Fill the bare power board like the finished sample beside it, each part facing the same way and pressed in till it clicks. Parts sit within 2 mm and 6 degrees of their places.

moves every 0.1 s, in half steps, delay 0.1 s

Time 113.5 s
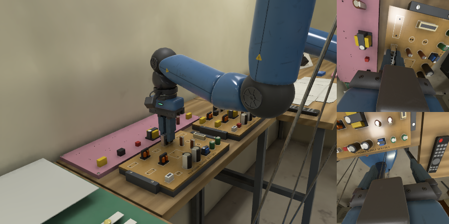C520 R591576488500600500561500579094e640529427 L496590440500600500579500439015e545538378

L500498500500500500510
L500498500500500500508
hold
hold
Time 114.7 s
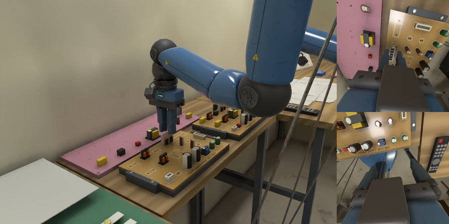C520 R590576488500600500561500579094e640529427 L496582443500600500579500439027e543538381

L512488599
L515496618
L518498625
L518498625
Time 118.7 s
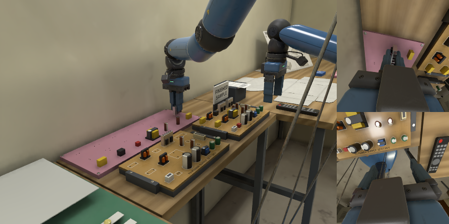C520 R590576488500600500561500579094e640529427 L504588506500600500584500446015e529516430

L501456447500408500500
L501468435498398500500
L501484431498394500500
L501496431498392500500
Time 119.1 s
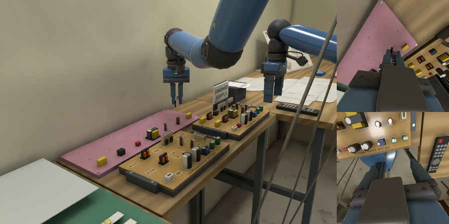C520 R590576488500600500561500579094e640529427 L505579494500600500599500514015e532525417

L501500431498392500500
L501500433500394500500
L501502433500394500500
L503502434500394500500
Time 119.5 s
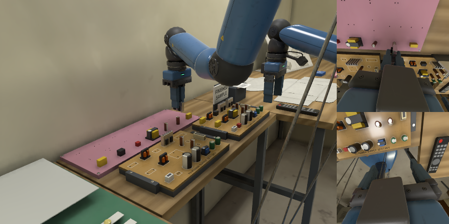C520 R590576488500600500561500579094e640529427 L505579479500600500556500583015e536532404

L503500434500394500500
L501500431500394500500
L501502433500394500500
L502508438498396498500
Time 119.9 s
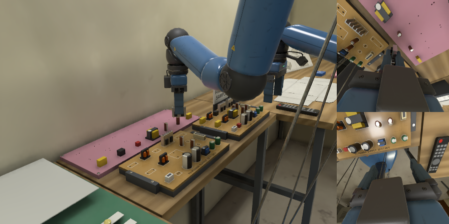C520 R590576488500600500561500579094e640529427 L505579464500600500478499598015e540536391

L503522448498406498500
L500534462500422500500
L499536480500454502500
L501532494500482502500
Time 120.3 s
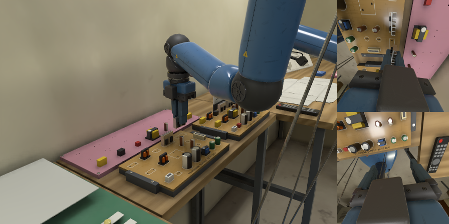C520 R590576488500600500561500579094e640529427 L506585454500600500423500564015e543538384

L500520500500496500500
L500510500
L500504502
L500504500
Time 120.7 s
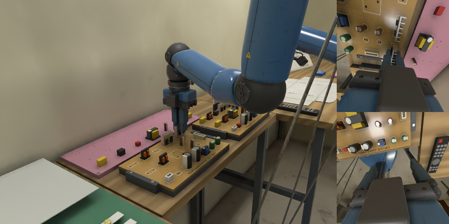C520 R590576488500600500561500579094e640529427 L506589453500600500421500561015e543538383

L500504500
L500504500
hold
hold
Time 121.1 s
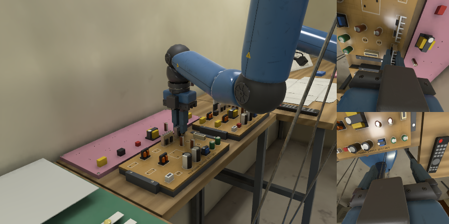C520 R590576488500600500561500579094e640529427 L506590453500600500421500561015e543538383

hold
L500508500
L500516500
L500520498
L500522498
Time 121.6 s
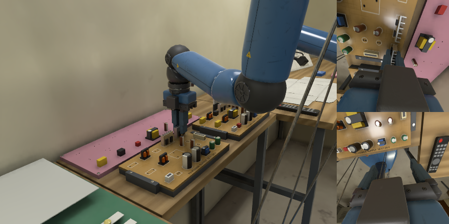C520 R591576488500600500561500579094e640529427 L506590453500600500421500561015e543537383

hold
L500522498
hold
hold
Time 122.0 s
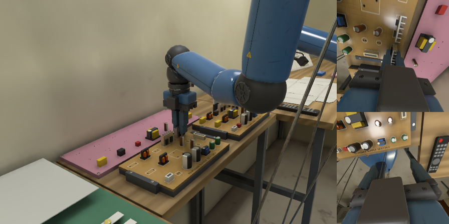C520 R591576488500600500561500579094e640529427 L506590453500600500421500561015e543538384

L500514500
L500508500
L500502500
L500498500500500500510
L500498500500500500508
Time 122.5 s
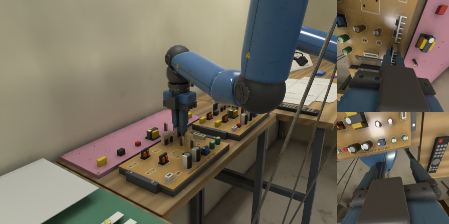C520 R590576488500600500561500579094e640529427 L506590453500600500421501561015e543538383

hold
hold
L500498500
L500486500
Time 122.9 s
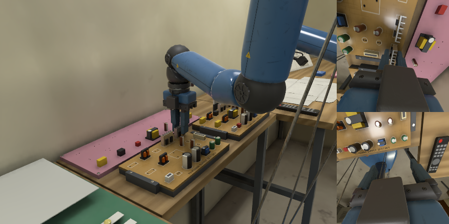C520 R590576488500600500561500579094e640529427 L506590453500600500421500561023e543538383

L500474500
L498468498
L493468495
L473480481
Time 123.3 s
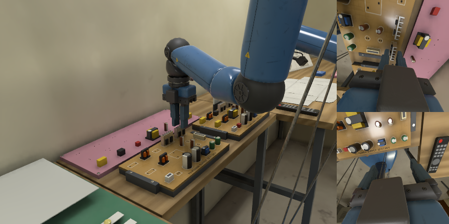C520 R590576488500600500561500579094e640529427 L505583453500600500421500561023e543538384

L447494463
L422500444
L404500433
L398500430
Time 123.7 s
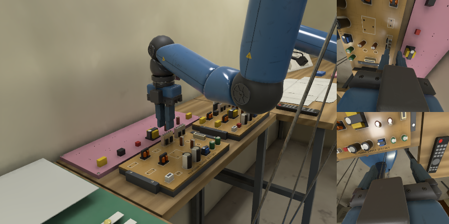C520 R590576488500600500561500579094e640529427 L489583442501600500421501561023e540537383

L396500428
L396500428
L398502430
L400512433
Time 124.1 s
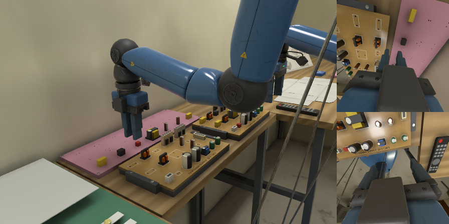C520 R590576488500600500561500579094e640529427 L466583426501600500421501561023e532536384

L409522438
L436526457
L465524476
L485514491
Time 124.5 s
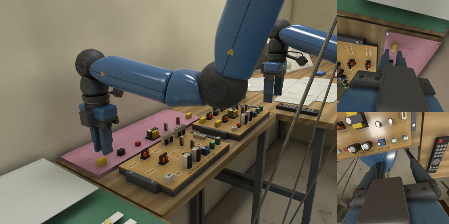C520 R590576488500600500561500579094e640529427 L451588416501600500421501561023e524534384

hold
hold
hold
L500512500
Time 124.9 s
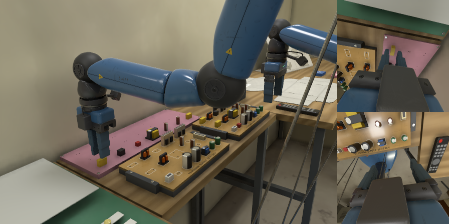C520 R590576488500600500561500579094e640529427 L451589416500600500421500561023e524534384

L500524500
L500528500
L500524500
L500516500
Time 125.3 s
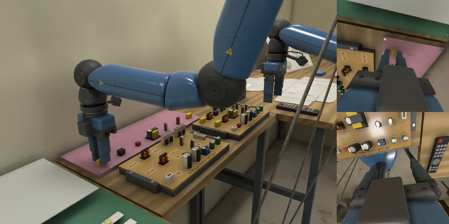C520 R590576488500600500561500579094e640529427 L451594416500600500421501561023e524534384

L500508500
hold
hold
L500500500500500500487
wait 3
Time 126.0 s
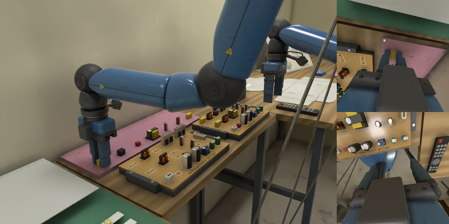C520 R590576488500600500561500579094e640529427 L451595416500600500421501561023e524534384

hold
hold
L500498500500500500497
hold
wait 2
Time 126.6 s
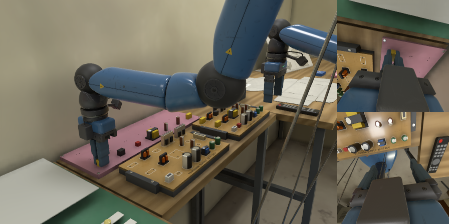C520 R590576488500600500561500579094e640529427 L451595416500600500421501561011e524534384

L500488500
L502474498500500500495
L513466496
L530466493
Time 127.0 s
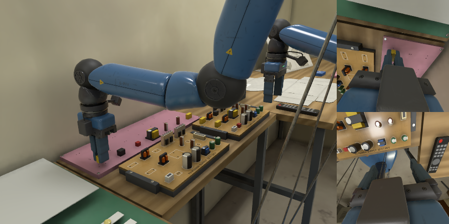C520 R590576488500600500561500579094e640529427 L452590415500600500421500561011e525535383

L561478484
L587492478500500500500
L585502478
L566506483
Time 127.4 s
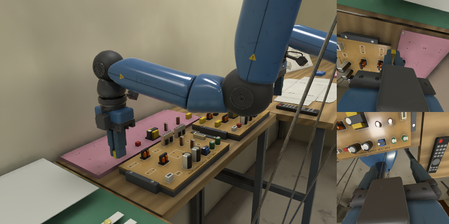C520 R590576488500600500561500579094e640529427 L468588411500600500421500561011e540538377

L536512492
L511518498
L500516500
L500510500
